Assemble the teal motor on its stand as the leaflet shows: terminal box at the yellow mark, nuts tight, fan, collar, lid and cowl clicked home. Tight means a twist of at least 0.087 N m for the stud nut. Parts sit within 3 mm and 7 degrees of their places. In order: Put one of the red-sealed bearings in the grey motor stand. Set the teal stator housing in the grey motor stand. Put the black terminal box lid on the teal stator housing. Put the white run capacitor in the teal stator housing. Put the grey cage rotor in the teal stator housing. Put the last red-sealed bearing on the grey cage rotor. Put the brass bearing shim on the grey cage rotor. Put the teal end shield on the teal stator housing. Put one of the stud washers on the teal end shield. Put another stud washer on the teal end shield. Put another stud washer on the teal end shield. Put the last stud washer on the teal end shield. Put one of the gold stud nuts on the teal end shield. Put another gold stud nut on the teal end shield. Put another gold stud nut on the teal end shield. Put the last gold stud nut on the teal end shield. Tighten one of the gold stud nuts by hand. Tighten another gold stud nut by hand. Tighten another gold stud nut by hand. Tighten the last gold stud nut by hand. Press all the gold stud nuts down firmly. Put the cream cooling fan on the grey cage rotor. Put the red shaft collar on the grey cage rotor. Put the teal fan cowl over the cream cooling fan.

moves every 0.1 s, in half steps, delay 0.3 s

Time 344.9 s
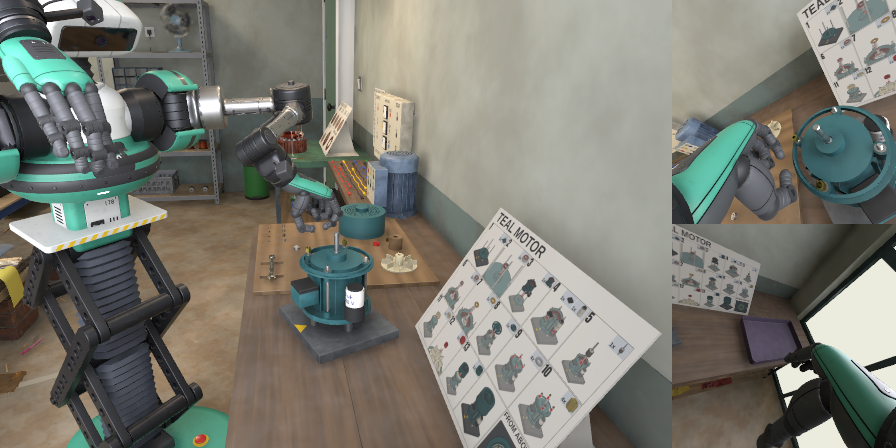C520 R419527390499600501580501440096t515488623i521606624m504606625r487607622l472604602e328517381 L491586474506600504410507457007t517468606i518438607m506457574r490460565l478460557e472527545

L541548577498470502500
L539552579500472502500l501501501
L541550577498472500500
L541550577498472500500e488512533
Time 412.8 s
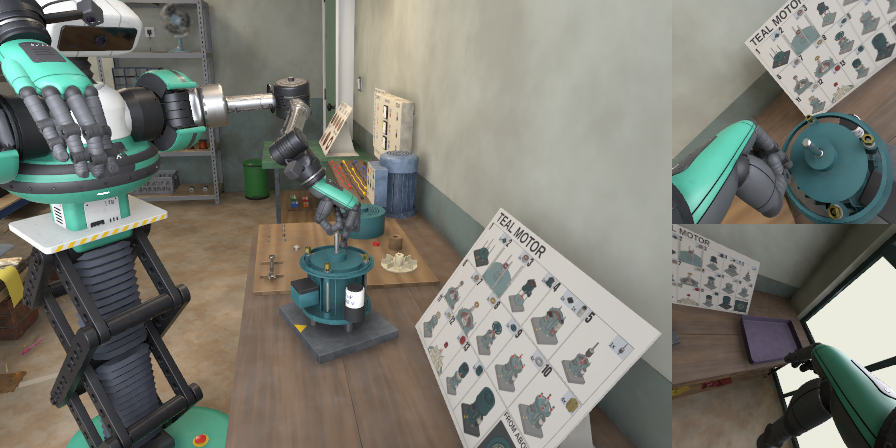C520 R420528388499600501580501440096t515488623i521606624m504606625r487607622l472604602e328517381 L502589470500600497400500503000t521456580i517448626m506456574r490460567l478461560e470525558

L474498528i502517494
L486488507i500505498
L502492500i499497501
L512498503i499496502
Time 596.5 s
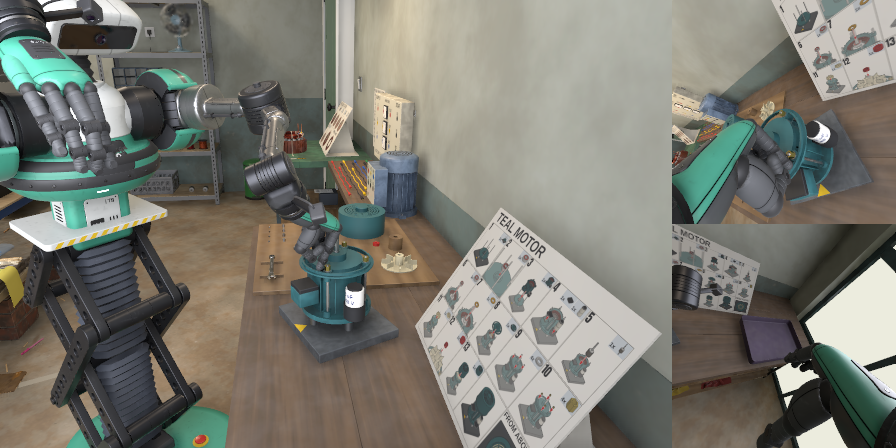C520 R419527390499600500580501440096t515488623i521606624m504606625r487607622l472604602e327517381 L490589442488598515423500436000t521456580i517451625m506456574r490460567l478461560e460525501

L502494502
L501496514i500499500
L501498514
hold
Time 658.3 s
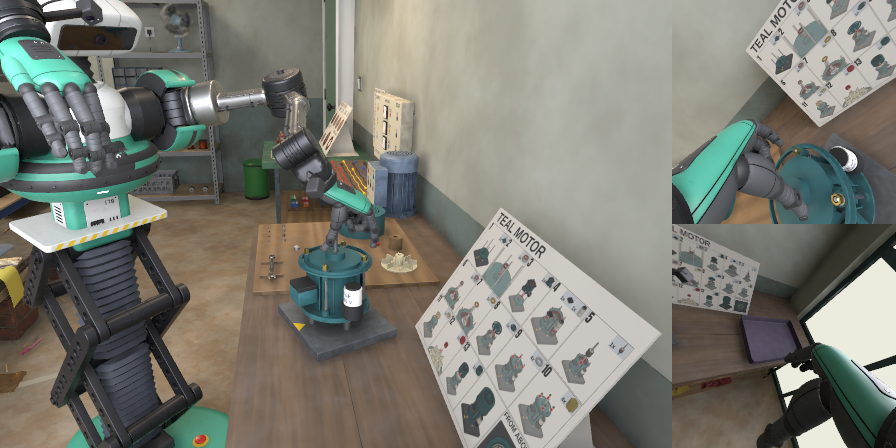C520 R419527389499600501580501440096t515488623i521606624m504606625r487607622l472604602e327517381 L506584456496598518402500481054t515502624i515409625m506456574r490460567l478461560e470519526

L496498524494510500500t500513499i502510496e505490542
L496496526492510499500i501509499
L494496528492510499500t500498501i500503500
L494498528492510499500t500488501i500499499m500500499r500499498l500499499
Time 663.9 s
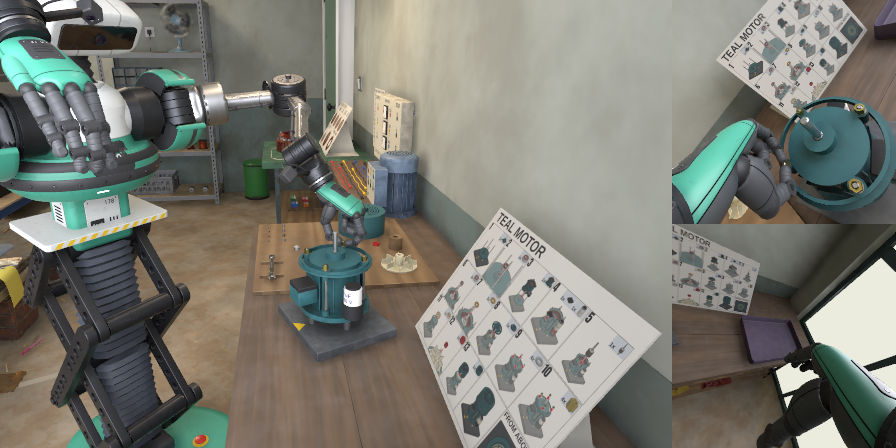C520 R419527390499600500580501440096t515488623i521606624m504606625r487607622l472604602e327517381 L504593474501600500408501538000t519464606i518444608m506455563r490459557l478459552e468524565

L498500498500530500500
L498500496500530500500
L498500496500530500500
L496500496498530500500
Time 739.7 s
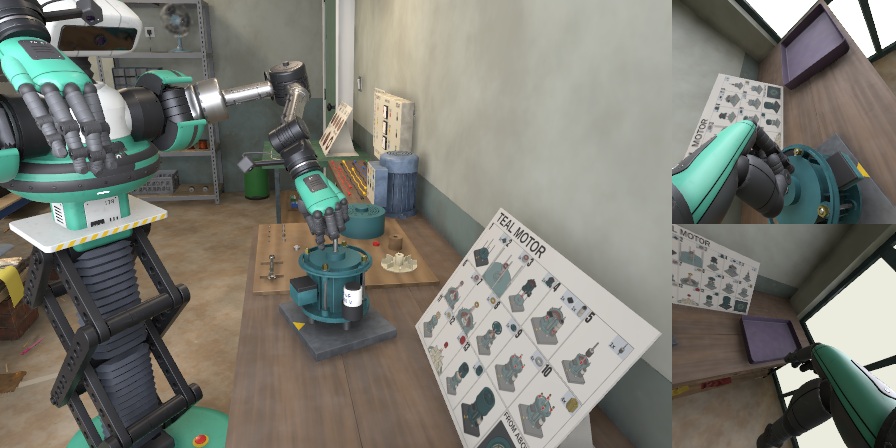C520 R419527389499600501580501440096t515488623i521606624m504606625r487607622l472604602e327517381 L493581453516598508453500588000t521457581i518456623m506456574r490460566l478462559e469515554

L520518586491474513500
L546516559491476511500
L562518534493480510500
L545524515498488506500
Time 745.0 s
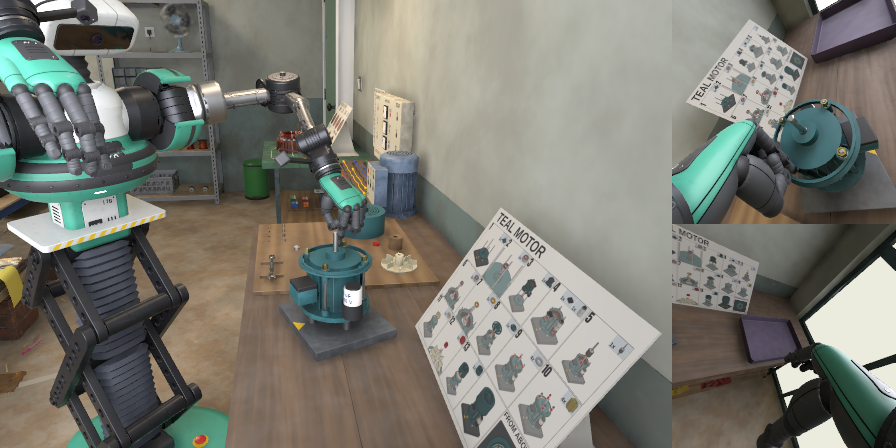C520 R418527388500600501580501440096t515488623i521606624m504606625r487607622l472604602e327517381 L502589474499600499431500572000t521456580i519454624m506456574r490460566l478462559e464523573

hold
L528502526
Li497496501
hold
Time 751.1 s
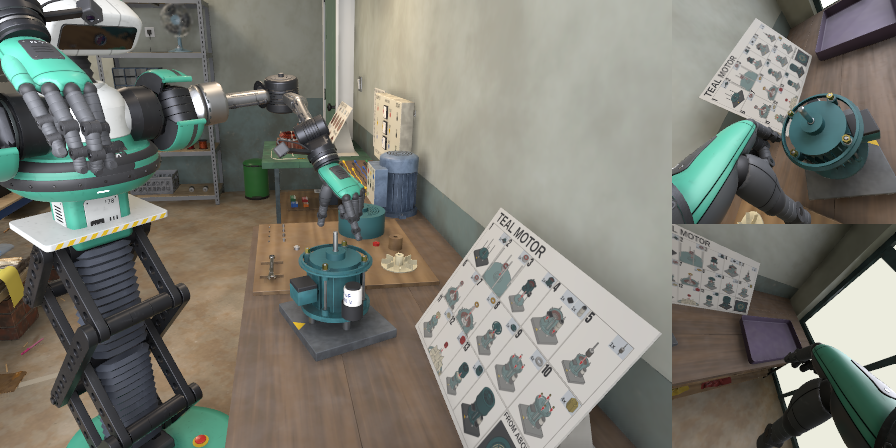C520 R419527390499600501580501440096t515488623i521606624m504606625r487607622l472604602e327517381 L502585480500600500430500571070t515512623i515397625m506456574r490460566l479461559e462524579

L534526538500498500500t500491489i500507491
L539528545t501489484i500511484
L541530547500498500500t501490486i501511483
L541530547500496500500t501489491i501510489
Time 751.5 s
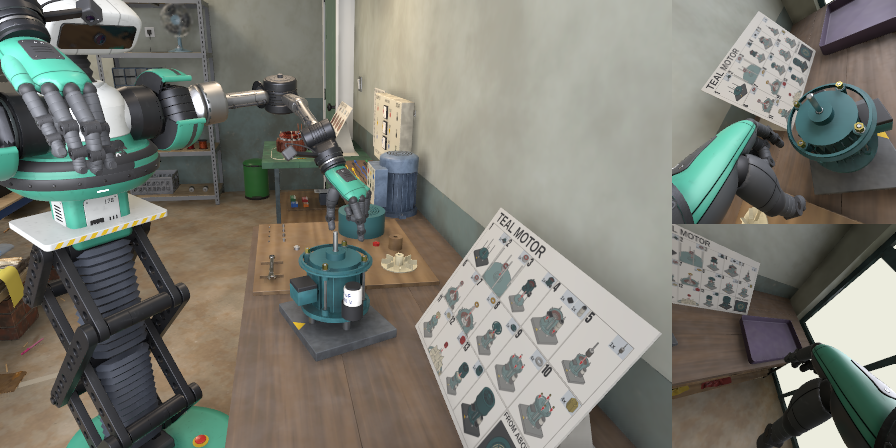C520 R419527390499600501580501440096t515488623i521606624m504606625r487607622l472604602e327517381 L506588484500600500429500570048t515495623i515410625m506456574r490460566l479461559e460524581

L539530547t500496497i501503496
L541530547500498500500t501495500i501503500
L541530547500498500500t500499500i500502500
L541530547500496498500t500493498i501509497m500500498r500500498l500500498
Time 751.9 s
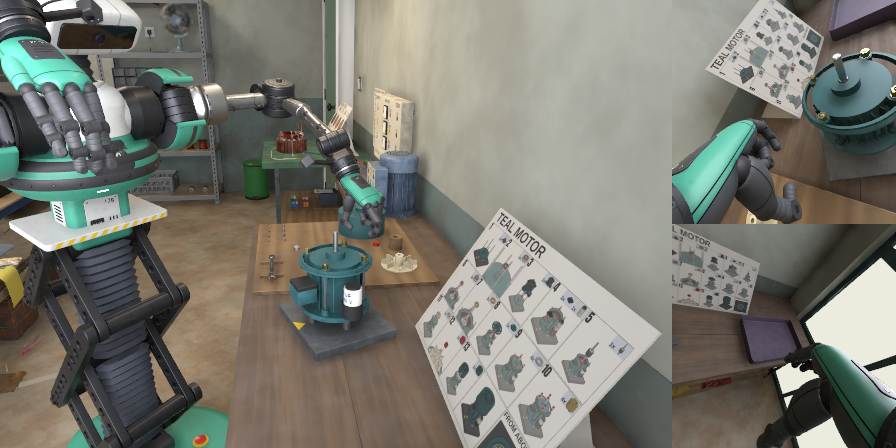C520 R419527390499600501580501440096t515488623i521606624m504606625r487607622l472604602e327517381 L515595495500600500428500569028t516483607i516423608m506456574r490460566l479461560e458527584

L541528547t500499500i500503500m500501500r500500499l501500500
L541528547500498500500t500495499i501506498m500500499r500500499l500500499
L541530547500496500500t500502501i499498502m500500501r500500501l500500501
L541530547
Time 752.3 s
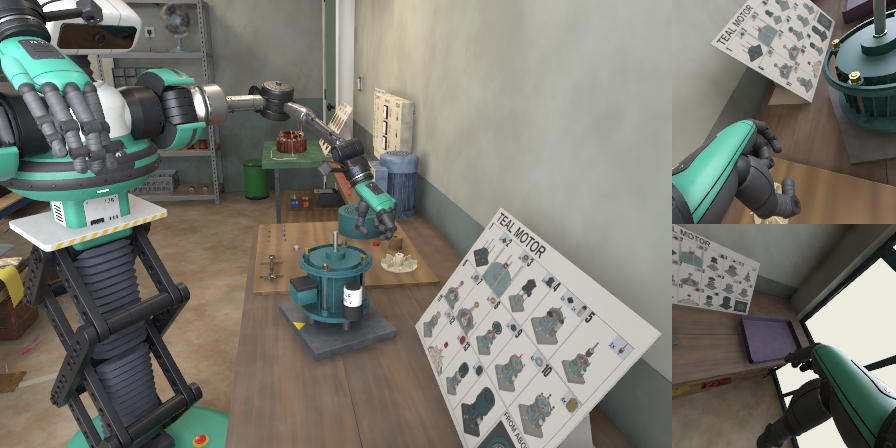C520 R419527390499600501580501440096t515488623i521606624m504606625r487607622l472604602e327517381 L524602505500600500426500568021t516478606i517428607m506456574r490460566l479461559e457529586

L541530547
L539528545500498498500
L535526540500496498500i500499500
L530522536
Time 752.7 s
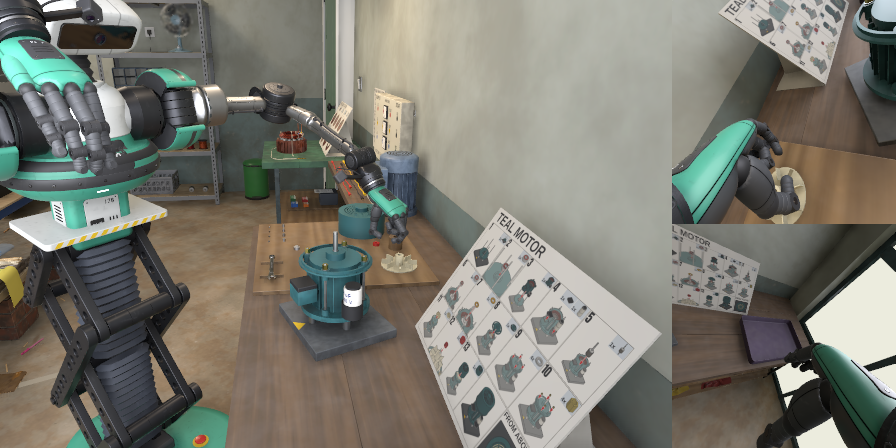C520 R419527390499600501580501440096t515488623i521606624m504606625r487607622l472604602e327517381 L533608515500600500425500566019t516477606i517430607m506457574r490460566l478461559e457531585

L524516528
L517512519
hold
L502500502
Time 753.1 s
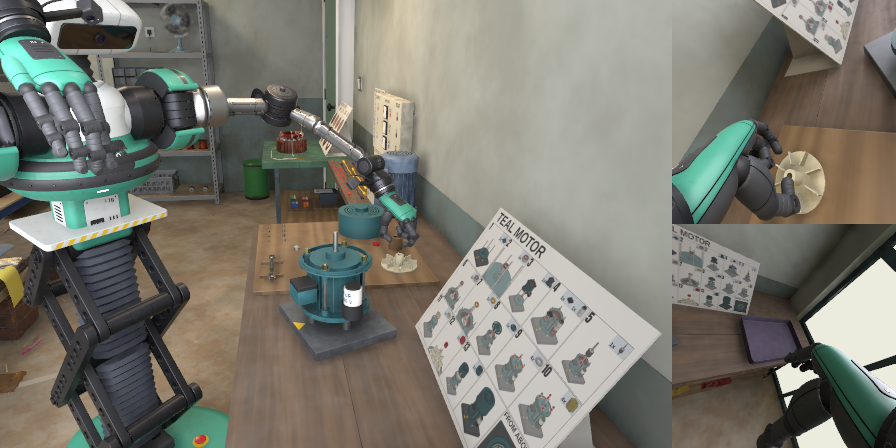C520 R419527390499600500580501440096t515488623i521606624m504606625r487607622l472604602e327517381 L541614524500600500424500565020t516478606i517429608m506456574r490460566l478461559e459532583

hold
hold
L500514500500498500500
L502530498
L502538498
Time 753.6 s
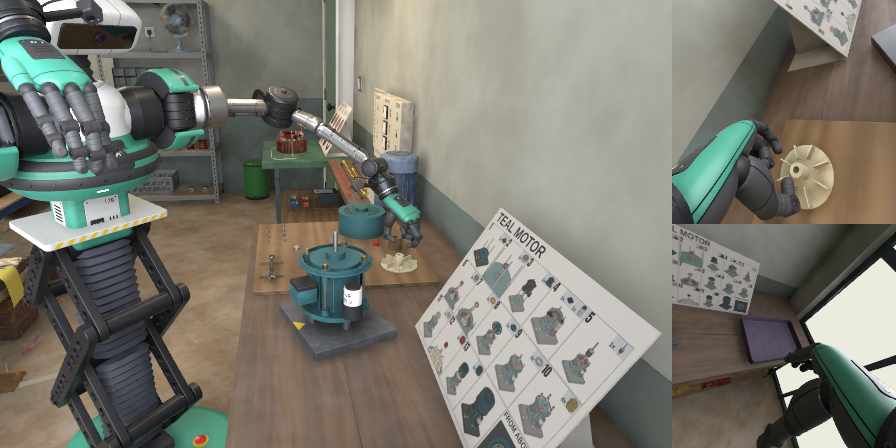C520 R419527390499600501580501440096t515488623i521606624m504606625r487607622l472604602e327517381 L543616527500600500424500565021t516478606i517428608m506456574r490460566l478461559e459533582

L500536500502500500500
L500528502
L500520500500500500500
L500510500
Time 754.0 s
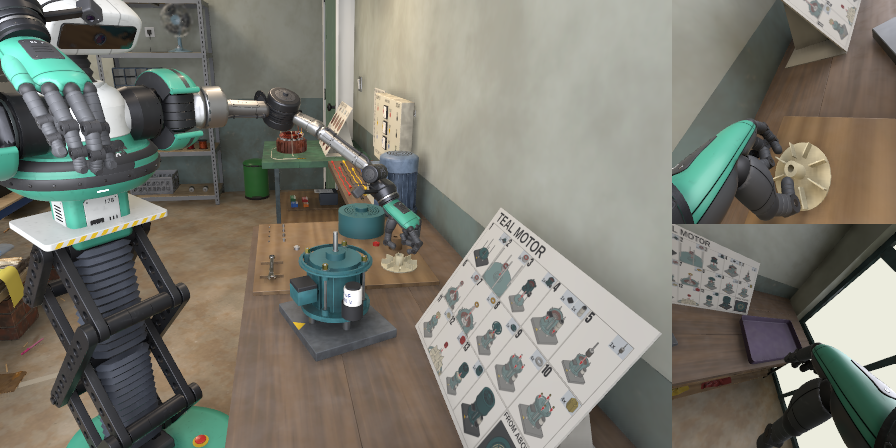C520 R419527390499600500580501440096t515488623i521606624m504606625r487607622l472604602e327517381 L543621526500600500424500565021t516478606i517428608m506456574r490460566l478461559e461535580

hold
hold
Lt501497500i501503500
Lt501495500i501505500
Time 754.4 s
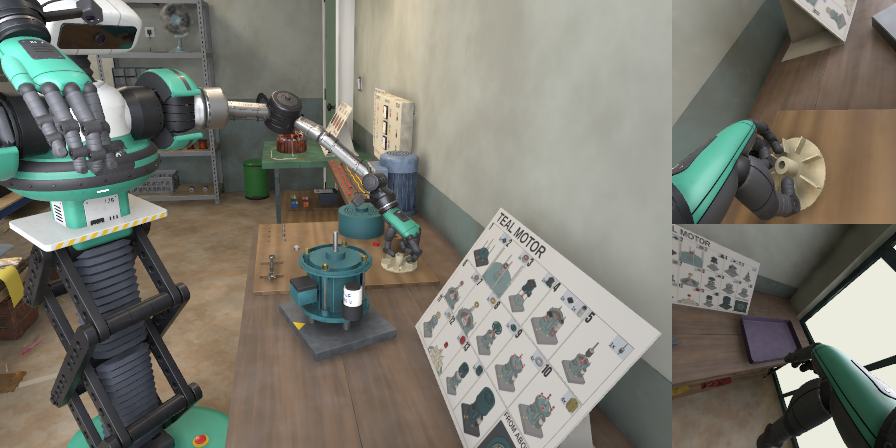C520 R419527390499600501580501440096t515488623i521606624m504606625r487607622l472604602e327517381 L543626527500600500423500564021t516478606i517428608m506456574r490460566l478461559e462536578

Li501505500
Li500505500
Li500505500
Lt500499500i500505500
Lt500498500i500505500
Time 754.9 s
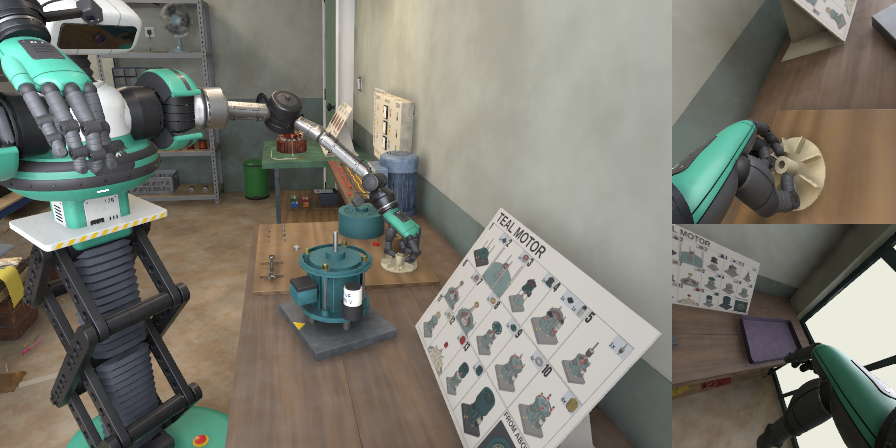C520 R419527390499600501580501440096t515488623i521606624m504606625r487607622l472604602e327517381 L543626527500600500423500564014t517473606i518433608m506456574r490460566l478461559e462536578

Lt500496500i500505500
Lt500498500i500501500
Lt501497498i501504497m500500499r500500499l501500499
Lt501492496i502508495m500500497r500500497l501500497
Lt501489495i502512493
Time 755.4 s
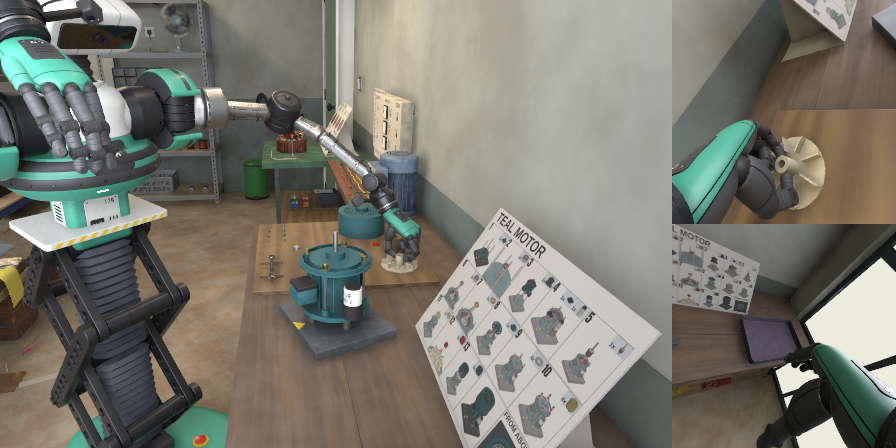C520 R419527390499600501580501440096t515488623i521606624m504606625r487607622l472604602e327517381 L543626527500600500423500564009t517471607i518439609m506457574r490460566l478461559e462536578

L500498500i502511494m500500497r500500497
L500490500t501489495i502513494m500500497r500500497l501500498
L500480500m500500497l501500498e500486504
L500470500m500500497r500500497l500500498
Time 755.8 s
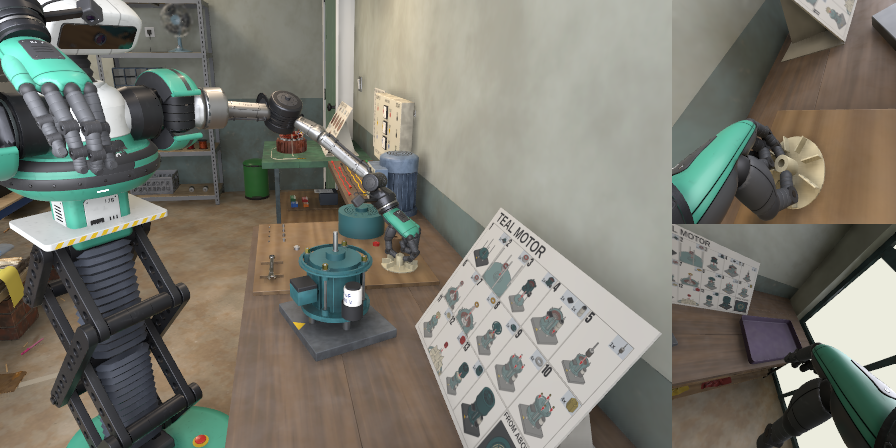C520 R419527390499600501580501440096t515488623i521606624m504606625r487607622l472604602e327517381 L543626527500600500423500564007t517470606i518439608m506456571r490460563l479461557e462536578

L500464500m500500497r500500497l500500498
L500464500
L498468500m500500497r500499497l500499498
L500480500
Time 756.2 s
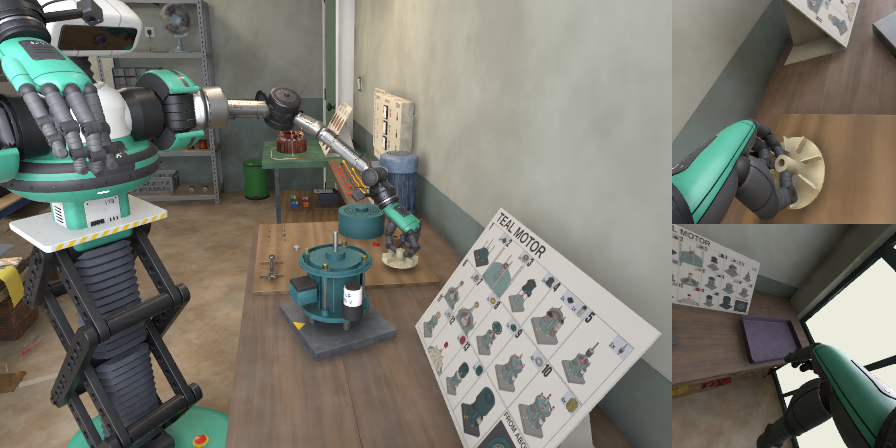C520 R419527390499600501580501440096t515488623i521606624m504606625r487607622l472604602e327517381 L543621527500600500423500564007t517469606i518439608m506456568r490460560l479461554e461534579

hold
Lm500499498r500499499l500499499
hold
L498496498
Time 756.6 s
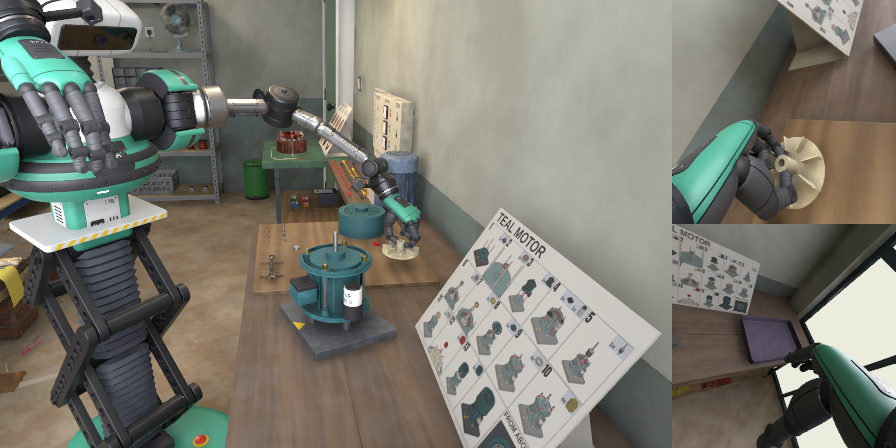C520 R419527390499600500580501440096t515488623i521606624m504606625r487607622l472604602e327517381 L543616527500600500423500564007t517469606i518439608m506456565r490459557l479460552e460532582

L491488487r499499499l500499499
L482478473500502500500
L471466456500504500500
L462454441498504500500
L456448433498504500500
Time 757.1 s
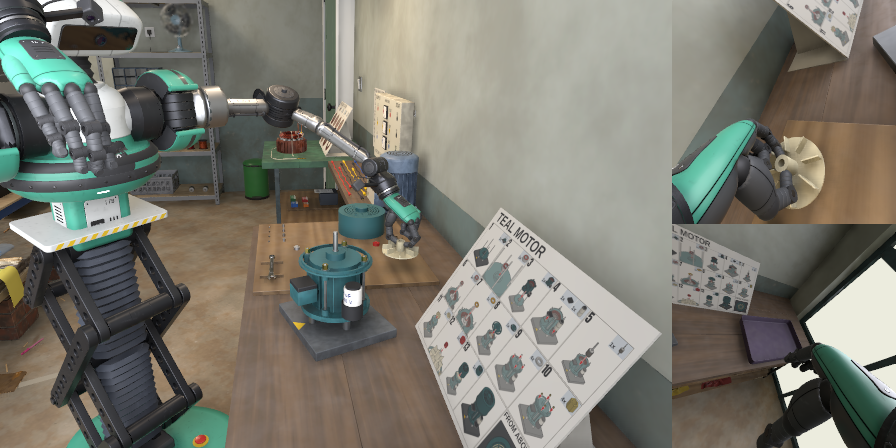C520 R419527390499600501580501440096t515488623i521606624m504606625r487607622l472604602e327517381 L542615525500600500423500564007t517469606i518439608m506455563r490458557l478459551e460532582

L454446431500506500500
L454446431500506500500
L454446431498504502500e506482494
L454446431498504502500
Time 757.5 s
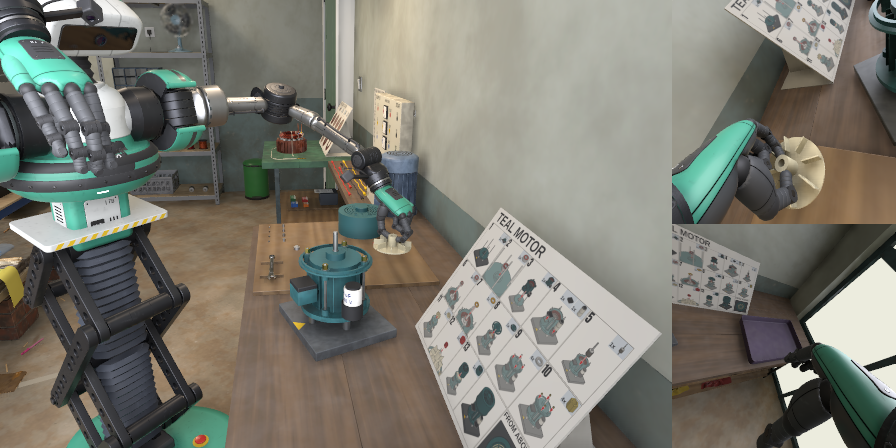C520 R419527390499600501580501440096t515488623i521606624m504606625r487607622l472604602e327517381 L535606514500600499425501566007t517469606i518439608m506455563r490458556l478458551e458530584

L456444431500506500500
L454446431500506500500
L454446431
L454446431498504500500
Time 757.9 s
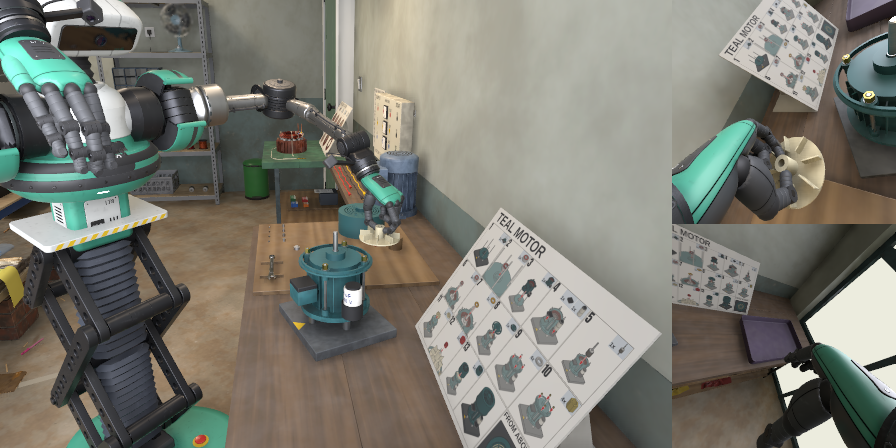C520 R419527390499600501580501440096t515488623i521606624m504606625r487607622l472604602e327517381 L525594498500600499428501569007t517469606i518439608m506455563r490458556l478458551e459527583

L456446431498506500500e514472469
L456448431500506500500
L454450431500506502500
L453458429500506502500
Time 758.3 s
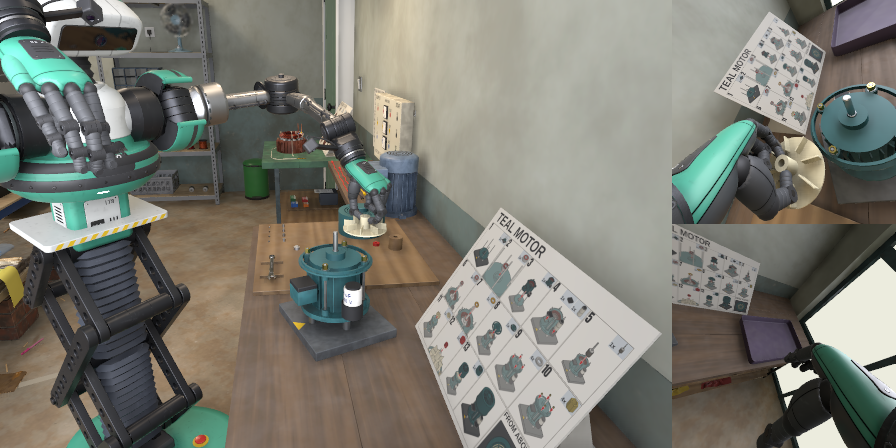C520 R419527390499600500580501440096t515488623i521606624m504606625r487607622l472604602e327517381 L515582483501600498430502571007t517469606i518439608m506455563r490458556l478458551e462524578

L456468433498504500500
L469492452498504500500e510484463
L482512473
L491512487
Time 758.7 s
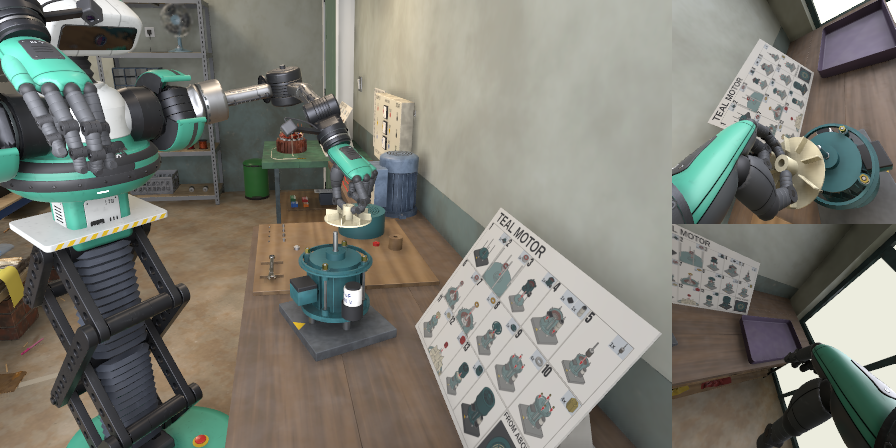C520 R419527390499600500580501440096t515488623i521606624m504606625r487607622l472604602e327517381 L505571467500600498433502574007t517469606i518439608m506455563r490458556l478458551e466517569

hold
hold
hold
L500504502500500498500
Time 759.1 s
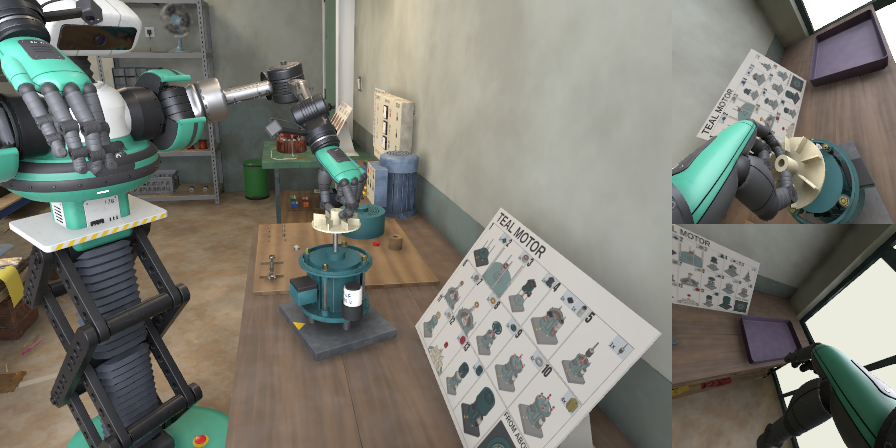C520 R419527389499600501580501440096t515488623i521606624m504606625r487607622l472604602e327517381 L500572460500600497434502576007t517469606i518439608m506455563r490458556l478458551e467515563

L500510502500500496500
L500518500
L500522500
L500522500
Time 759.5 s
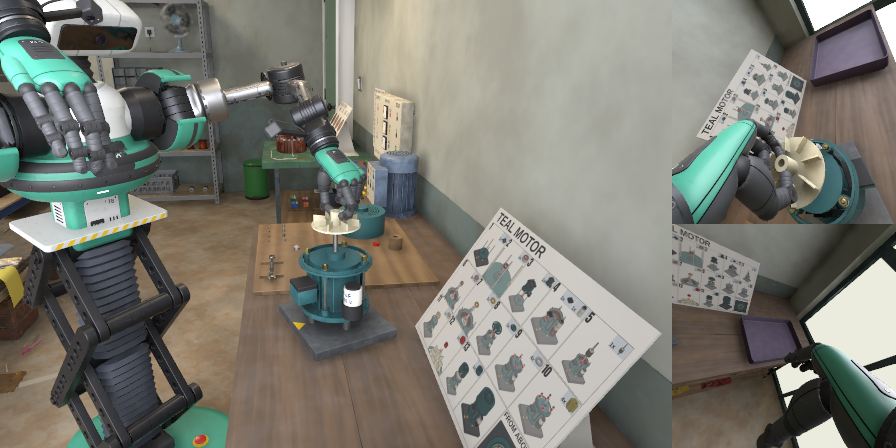C520 R419527390499600501580501440096t515488623i521606624m504606625r487607622l472604602e327517381 L500573460501600497435503576007t517469606i518439608m506455563r490458556l478458551e467516563

L500520500
hold
L500504502
hold
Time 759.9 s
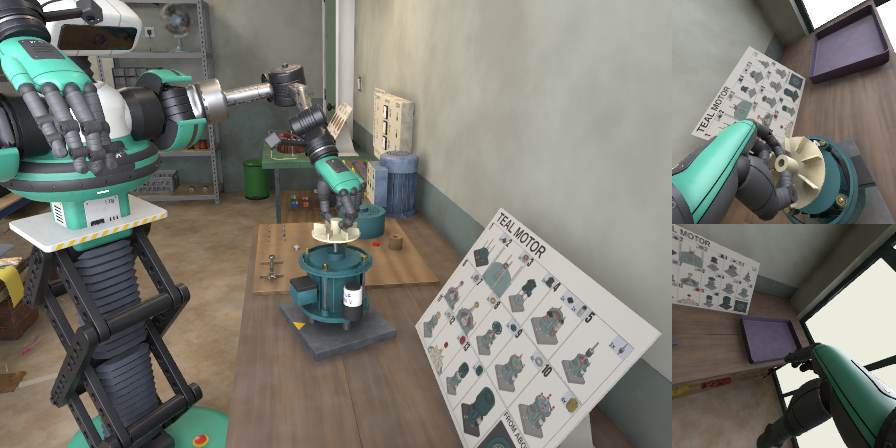C520 R419527390499600501580501440096t515488623i521606624m504606625r487607622l472604602e327517381 L500577460502600497435503576007t517469606i518439608m506455563r490458556l478458551e468517563

hold
L500508500
L500516500
L500522500
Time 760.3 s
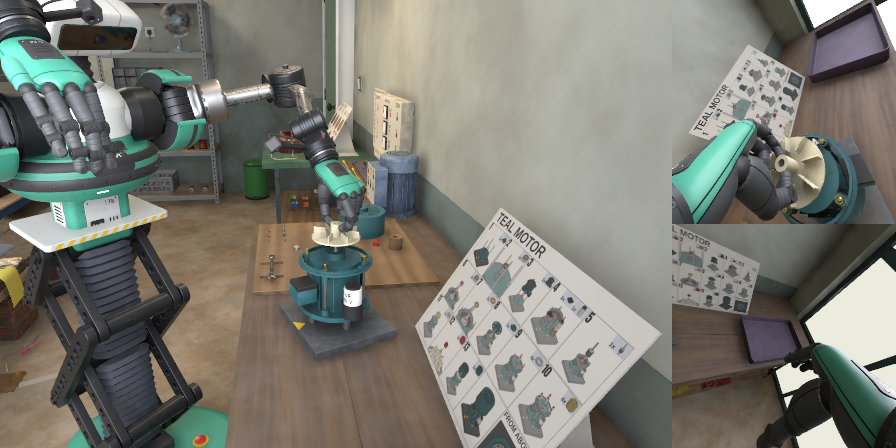C520 R419527390499600501580501440096t515488623i521606624m504606625r487607622l472604602e327517381 L500578460502600497435503576007t517469606i518439608m506455563r490458556l478458551e468518563

L500522500
L500522500
L498520500
L498512502
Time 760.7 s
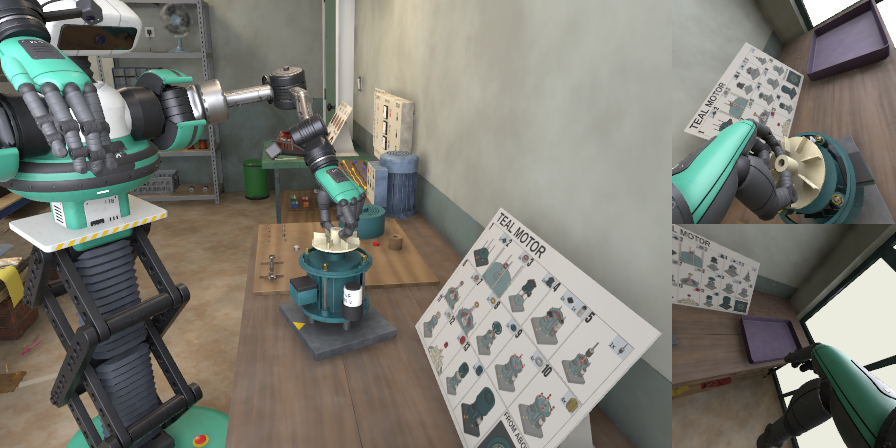C520 R419527390499600501580501440096t515488623i521606624m504606625r487607622l472604602e327517381 L501582460502600497435503576007t517469606i518439608m506455563r490458556l478458551e468519562

L500506502
Le500496496
hold
hold
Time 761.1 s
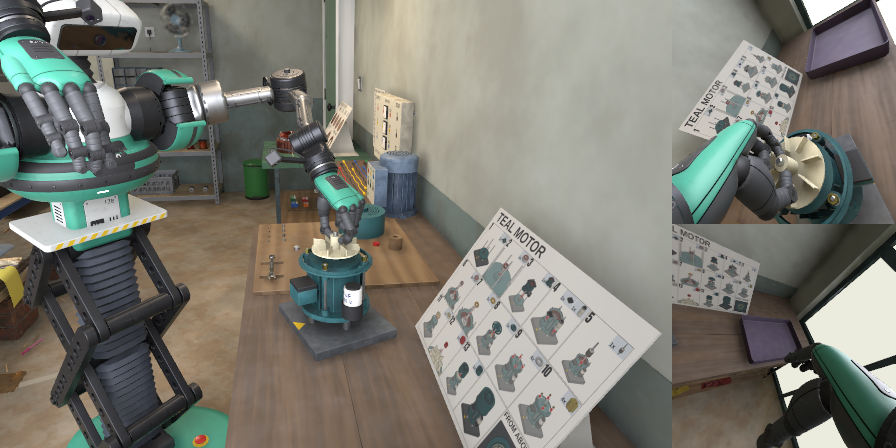C520 R419527390499600500580501440096t515488623i521606624m504606625r487607622l472604602e327517381 L500585460502600497435504575007t517469606i518438608m506455563r490458556l478458551e468520562

Lt502488494i503516491r500499500
Lt503480489i505522485l500500501
L500514502t503478488i505524483
L500522502t504477487i501525482
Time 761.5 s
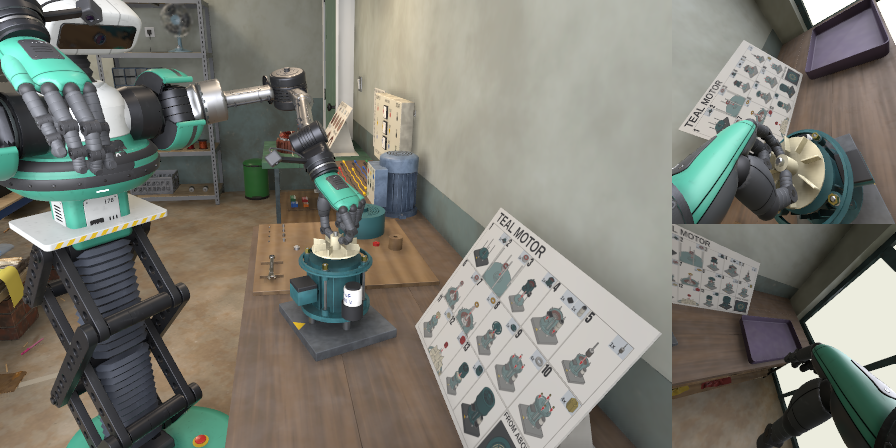C520 R419527390499600501580501440096t515488623i521606624m504606625r487607622l472604602e327517381 L500585460502600497435504576007t517469606i518438608m506455563r490458556l478458551e468519562

L500530504l501500500
L500538504t506477488i505525483
L502538504t505477487
hold
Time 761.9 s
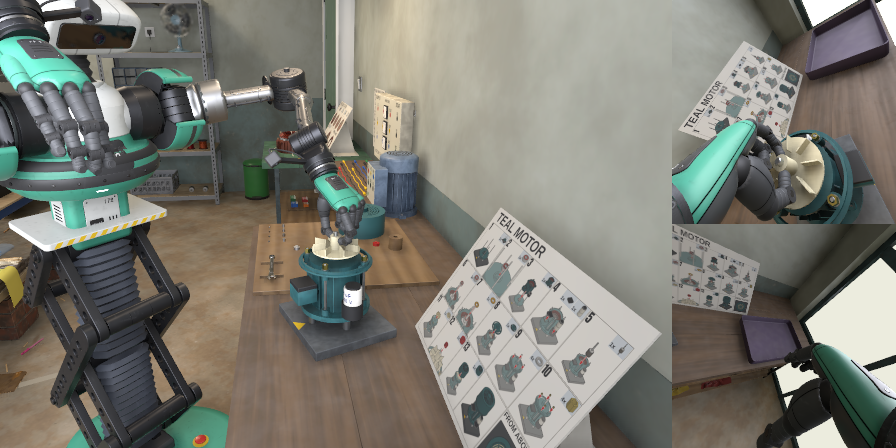C520 R418527390499600500580501440096t515488623i521606624m504606625r487607622l472604602e327517381 L500585459503600496435505576007t515468606i519438609m506455563r490457556l478458552e468520562

L502528504
L502520504
L504512504
L502504504
L502496502
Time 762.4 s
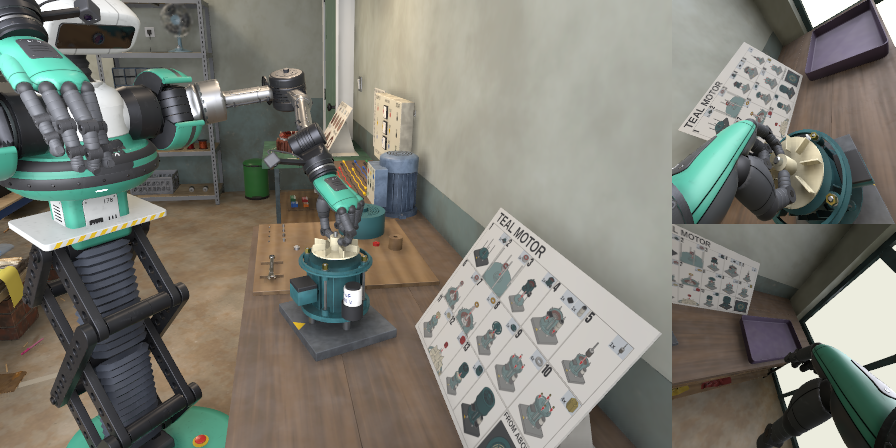C520 R418527390500600500580501440096t515488623i521606624m504606625r487607622l472604602e327517381 L500586459503600496435505576007t515468605i518437608m506455563r490457556l478458551e469520562

L502490502
hold
hold
L500492500
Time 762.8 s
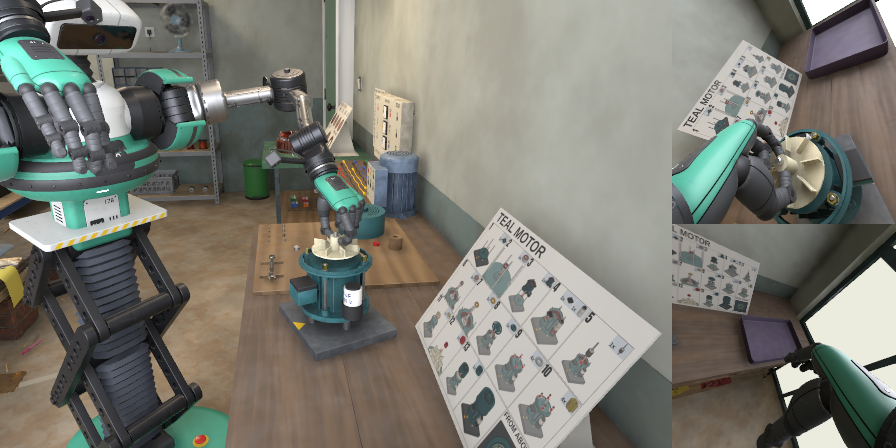C520 R419527390499600501580501440096t515488623i521606624m504606625r487607622l472604602e327517381 L500585460502600497435503576007t516469606i518438609m506455563r490457556l478458551e468520562

Lt503476484
Lt502481489i504519487
Lt500493497i501507497
Lt500501500i500499500
Lt500502500
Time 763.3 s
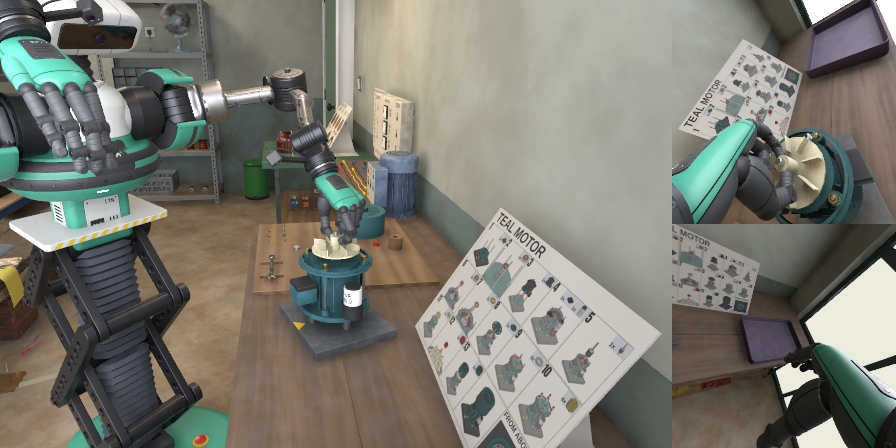C520 R419527389499600501580501440096t515488623i521606624m504606625r487607622l472604602e327517381 L501585460502600497435503576007t517469607i518439610m506455563r490457556l478458551e468520562

Lt500502500i500498500
Lt500503500i500498499
Lt499505500i499493499m500500502r500501501l500501501
Lt499508499i499491498m500501506r500502504l500500503
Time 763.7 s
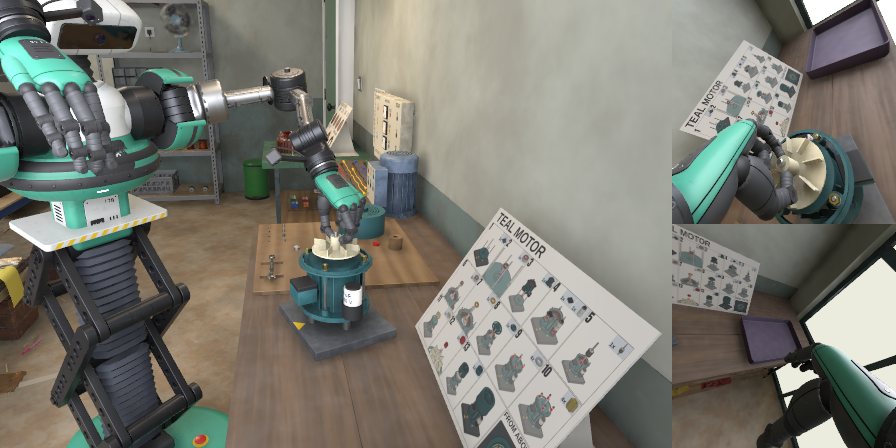C520 R419527390499600501580501440096t515488623i521606624m504606625r487607622l472604602e327517381 L501584460502600497435504576009t517470608i518437610m506455563r490457556l478458551e468519562

Lt500504499i499494499r500501503l500501504
Li500498499m500500506r500501507l500501503
L498498500m500500506r500501505l501503504
L500482500r500501505l501502503
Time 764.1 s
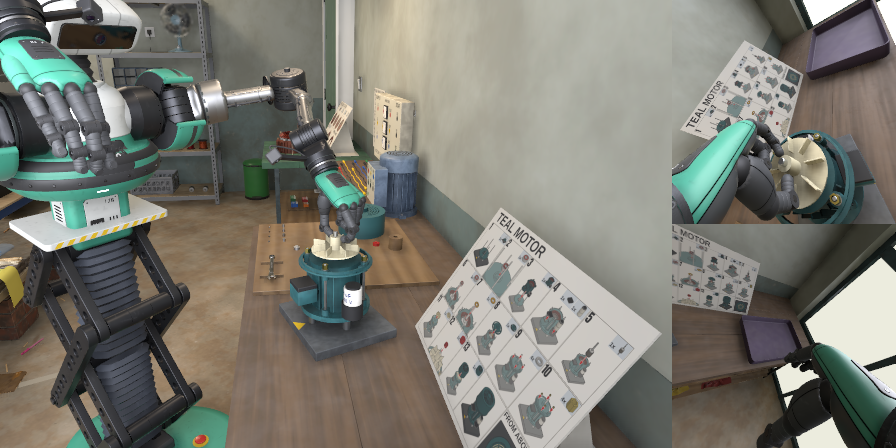C520 R419527390499600501580501440096t515488623i521606624m504606625r487607622l472604602e327517381 L501584460502600497435504575017t516476608i517431609m506456565r490458558l478459552e468519562

L502468504r500500502l501501503
L506474526500494500500r500500502e490492523
L515490553500486500500m500500501l500500502e485500539
L521512576502478500500e480516555
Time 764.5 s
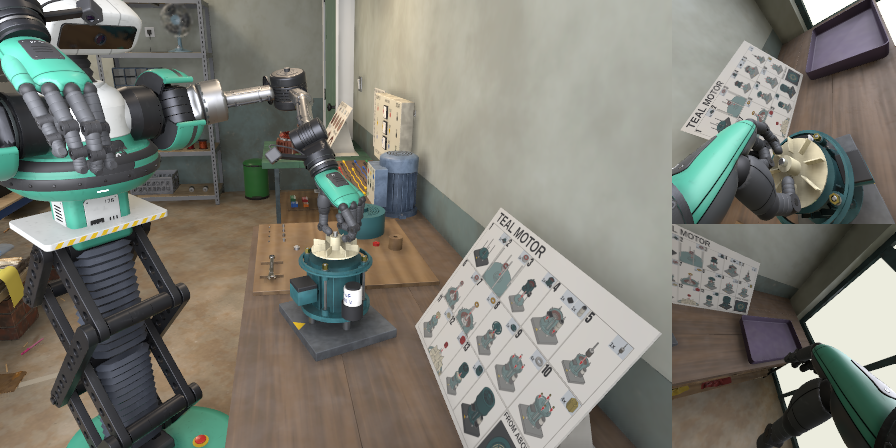C520 R419527390499600501580501440096t515488623i521606624m504606625r487607622l472604602e327517381 L501583460502600497435504576020t517477607i517429608m506456573r490460564l479461557e468519562

L526528590502474500500e476524561
L528534594500474502500e470528564
L528534594500474502500e468526560
L526536594502474500500
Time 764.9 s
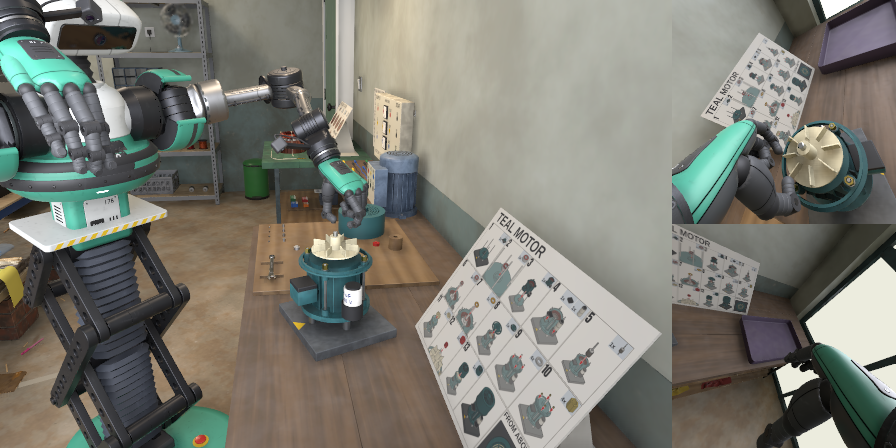C520 R419527389499600501580501440096t515488623i521606624m504606625r487607622l472604602e327517381 L503580470502600498427503569020t517477607i517429608m506456574r490460566l478461559e465520571

L526534594502472500500
L528536594502472502500
L528536596502474502500
L528534594502474500500
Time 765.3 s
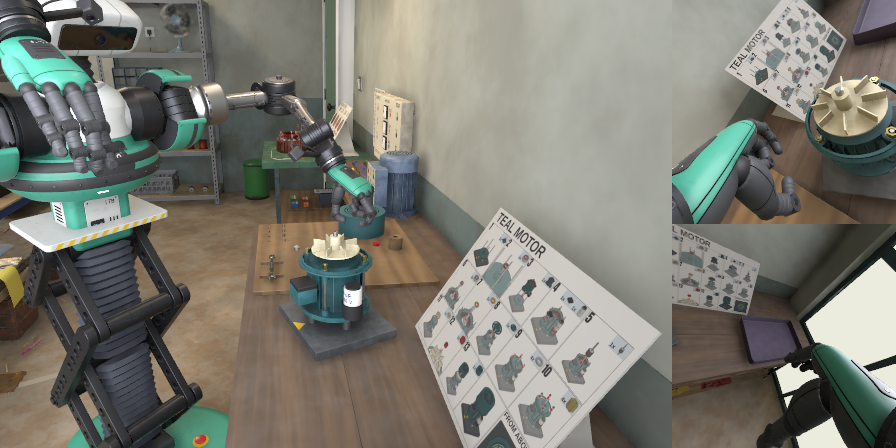C520 R419527390499600501580501440096t515488623i521606624m504606625r487607622l472604602e327517381 L510588491502600498415503553020t517477607i517429608m506456574r490460566l478461560e458526584

L528534594502472500500
L528534594500472500500
L528536594500474500500
L528534594502474500500
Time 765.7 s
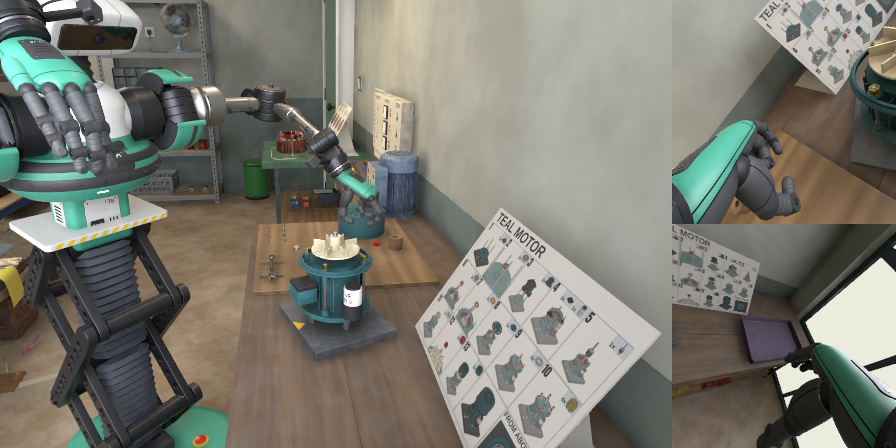C520 R419527390499600501580501440096t515488623i521606624m504606625r487607622l472604602e327517381 L516596512501600499406502534020t517477607i517429608m506456574r490460566l478461560e449532594

L528536594502472502500
L528538594500472502500
L528540592500474500500
L526546588502476500500
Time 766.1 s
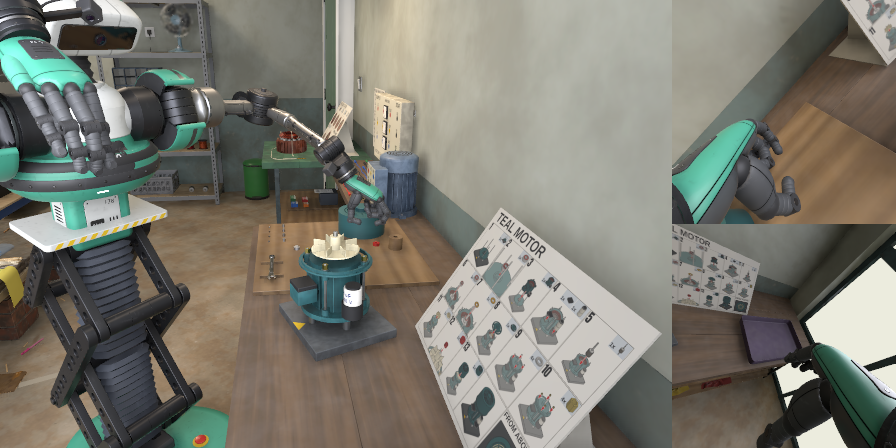C520 R419527390499600501580501440096t515488623i521606624m504606625r487607622l472604602e327517381 L522604533501600500401501514020t517477607i517429608m506456574r490460566l478461560e442535600

L523550576502478500500
L515548551500486500500
L506542528500492500500
L501524512
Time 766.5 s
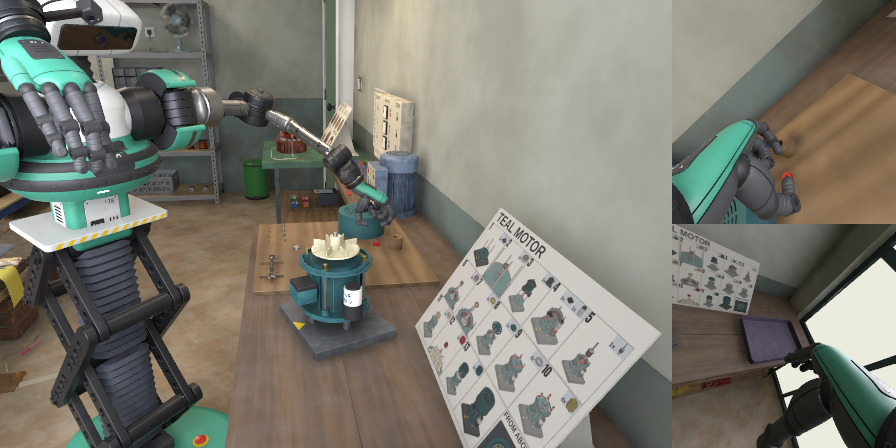C520 R419527390499600501580501440096t515488623i521606624m504606625r487607622l472604602e327517381 L528613554500600500400500494020t517477607i517429608m506456574r490460566l478461560e439535602

hold
hold
hold
hold
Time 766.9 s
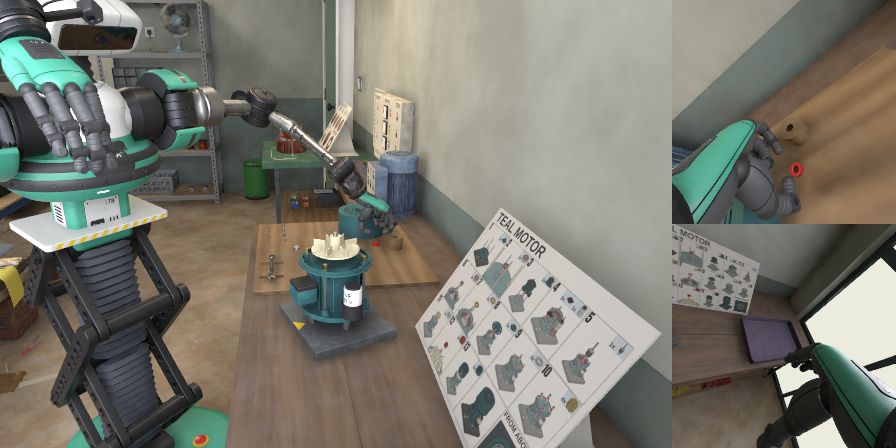C520 R419527390499600500580501440096t515488623i521606624m504606625r487607622l472604602e327517381 L530622561500600500401500487020t517477607i517429608m506456574r490460566l478461560e441535600

L502512500
L504526498
L502532498
L500532500
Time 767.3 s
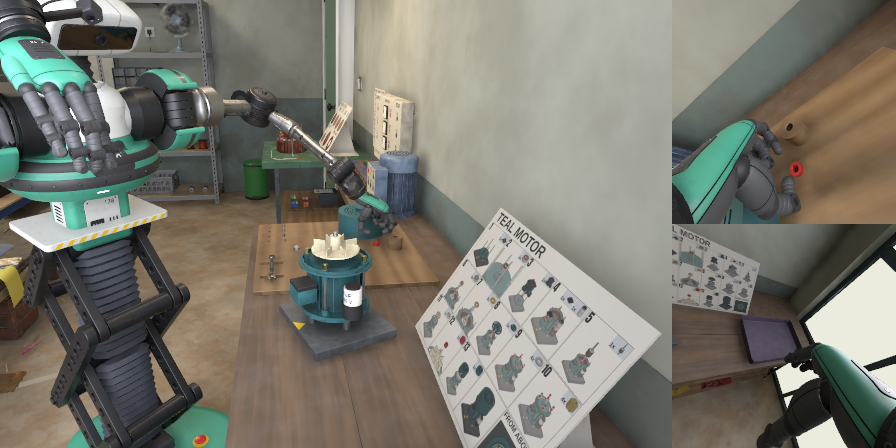C520 R419527390499600500580501440096t515488623i521606624m504606625r487607622l472604602e327517381 L530622561500600500401500487020t517477607i517429608m506456574r490460566l478461560e441535600

L500526502
L500518500
hold
L498504500
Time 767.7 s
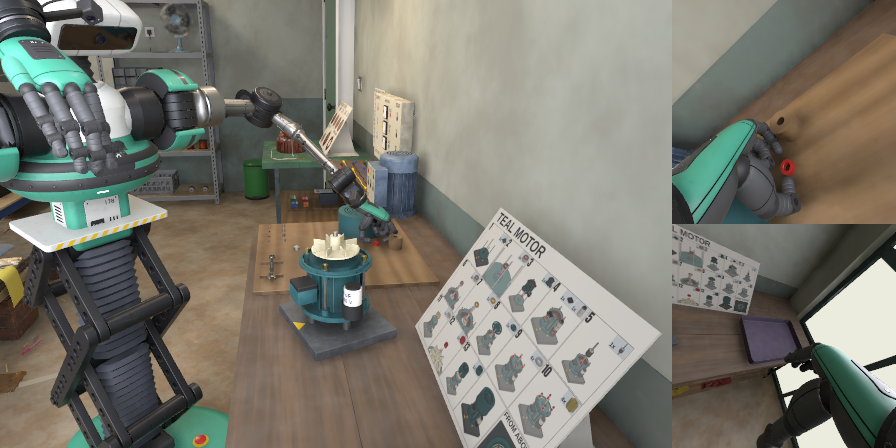C520 R419527390499600500580501440096t515488623i521606624m504606625r487607622l472604602e327517381 L530629561500600500401500487020t517477607i517429608m506456574r490460566l478461560e445535598

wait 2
L496502500t500495500i500505501
L496502498
hold
Li501505500
